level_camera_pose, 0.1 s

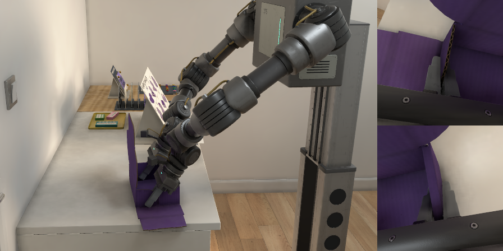R -158 722 1624, -58 81 -11, -21 -2 98, 9. L -118 727 1418, -56 82 -12, -21 0 98, 2. Base. Camera 745, 0 31 95, 100 -1 0
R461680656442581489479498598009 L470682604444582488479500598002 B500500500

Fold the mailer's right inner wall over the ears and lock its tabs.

R460686656440579490479496598024 L470684604445583489479500598000
